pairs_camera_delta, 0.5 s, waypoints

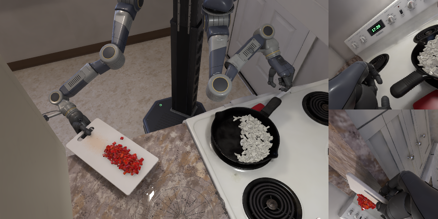R -306 105 1047, 70 26 -67, 23 80 55, 3, tips 16 38 124, 22 56 126, 3 55 125, -12 53 121, -27 49 109. L 473 -82 1058, 13 83 54, -47 -42 77, 16, tips 17 -26 106, 17 -69 107, 6 -43 74, -10 -40 66, -21 -39 60. Camera 1829, -3 -61 -79

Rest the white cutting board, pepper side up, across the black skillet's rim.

R: position x=+1 y=-1 z=-1 rotation rx=-0.9 ry=+0.8 rz=-0.6 grip=-3 thumb thumb_x=+3 thumb_y=+30 thumb_z=-15 index index_x=-3 index_y=-23 index_z=-11 middle middle_x=+1 middle_y=-8 middle_z=-3 ring ring_x=+0 ring_y=-3 ring_z=-1 little little_x=+0 little_y=+0 little_z=+0 | L: position x=+29 y=-32 z=+33 rotation rx=+0.9 ry=-8.5 rz=+0.0 grip=+1 thumb thumb_x=+0 thumb_y=+0 thumb_z=+0 index index_x=+0 index_y=+0 index_z=+0 middle middle_x=+0 middle_y=-1 middle_z=+0 ring ring_x=+0 ring_y=+1 ring_z=-1 little little_x=+0 little_y=+0 little_z=+0
